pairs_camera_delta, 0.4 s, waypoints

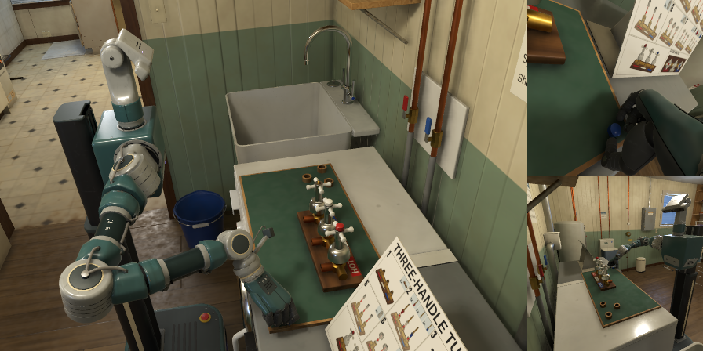R 34 346 1095, 6 83 56, 77 32 -55, 17, tips 17 24 107, 17 69 108, 7 43 74, -10 40 66, -22 39 60. Base. Camera 903, -6 -83 -55

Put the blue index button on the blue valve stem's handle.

position x=+0 y=+0 z=+1 rotation rx=+0.0 ry=+0.0 rz=+0.0 grip=-7 thumb thumb_x=+0 thumb_y=+5 thumb_z=+0 index index_x=+0 index_y=-5 index_z=+0 middle middle_x=+0 middle_y=+0 middle_z=+0 ring ring_x=+0 ring_y=+0 ring_z=+0 little little_x=+1 little_y=+0 little_z=+0 | base forward=+0 left=+0 turn_left=+0.0
